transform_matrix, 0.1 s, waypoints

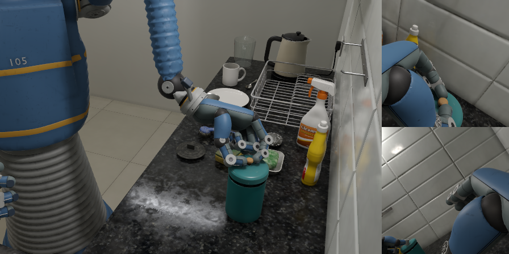R 703 -83 261, -9 97 -23, 92 17 34, 154, tips 26 -17 196, 37 167 199, 7 168 200, -22 168 194. L 798 516 177, 77 -4 -64, -5 -100 0, 5, tips 30 -53 176, 33 -94 179, 11 -72 102, -18 -69 91. Camera 1429 29 780, -76 37 -53, 42 91 2
right matrix: -0.371 0.924 -0.091 0.703 0.181 0.168 0.969 -0.083 0.911 0.343 -0.230 0.261; gripper: 0.154; thumb: 0.026 -0.017 0.196; index: 0.037 0.167 0.199; middle: 0.007 0.168 0.200; ring: -0.022 0.168 0.194
left matrix: 0.636 -0.051 0.770 0.798 -0.032 -0.999 -0.040 0.516 0.771 0.001 -0.637 0.177; gripper: 0.005; thumb: 0.030 -0.053 0.176; index: 0.033 -0.094 0.179; middle: 0.011 -0.072 0.102; ring: -0.018 -0.069 0.091

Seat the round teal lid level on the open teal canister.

right matrix: -0.371 0.924 -0.090 0.704 0.181 0.168 0.969 -0.083 0.911 0.343 -0.229 0.261
left matrix: 0.634 -0.057 0.771 0.798 -0.038 -0.998 -0.043 0.515 0.772 -0.002 -0.635 0.173; gripper: 0.000; thumb: 0.031 -0.057 0.175; index: 0.033 -0.089 0.177
